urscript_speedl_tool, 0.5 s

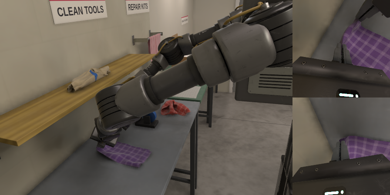R -215 572 964, -55 81 19, 74 59 -32, 2. L -257 569 863, -38 68 63, 87 49 0, 4. Base. Camera 637, -3 38 92, 100 8 0

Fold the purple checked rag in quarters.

speedl(in_tool([-0.002, -0.002, -0.015, 0.00, 0.01, 0.01]), a=5) # right
rq_move(255) # right
speedl(in_tool([0.005, -0.002, -0.014, -0.01, 0.01, 0.01]), a=5) # left
rq_move(255) # left
set_base([0.000, 0.000, 0.000])
